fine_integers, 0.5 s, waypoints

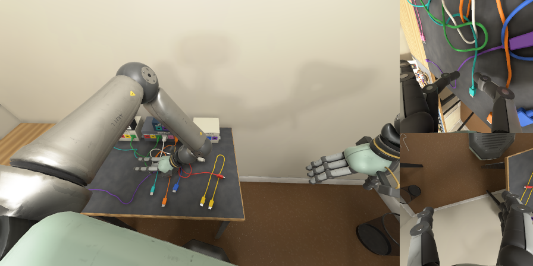R 424 -331 275, 0 0 -100, 0 100 0, 126, tips 0 -75 145, 23 74 147, 0 74 147, -23 74 147. L 398 304 43, -17 67 -72, 11 -72 -69, 25, tips 0 22 145, 23 -101 130, 0 -20 147, -23 -98 133. Base. Camera 131 19 699, 64 17 -75, 25 -97 0
42432,-33061,27477,-9,-31400,0,12610,0,-7532,14508,2303,7366,14673,0,7366,14673,-2303,7366,14673,39806,30391,4347,-23747,-2175,1477,2472,0,2201,14496,2303,-10142,13031,0,-2041,14659,-2303,-9784,13332,0,0,0

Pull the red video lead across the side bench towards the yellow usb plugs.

42422,-33069,27531,-11,-31396,15,12610,0,-7528,14510,2303,7360,14675,0,7360,14675,-2303,7360,14675,41092,24416,7096,-27054,-6500,2052,2490,0,2228,14508,2303,-10272,12906,0,-2048,14708,-2303,-9994,13125,-7,-10,0
